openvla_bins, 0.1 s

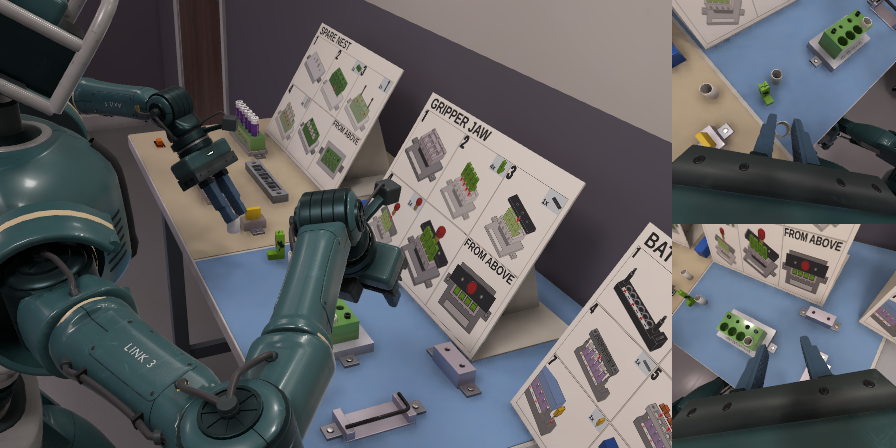R 49 87 991, 27 44 86, 89 22 -39, 45. L -177 -21 1326, 50 86 13, -48 40 -78, 22. Base. Camera 692, 3 -89 -46

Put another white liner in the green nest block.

128 128 128 128 128 128 104 138 133 113 128 129 129 1 128 128 128
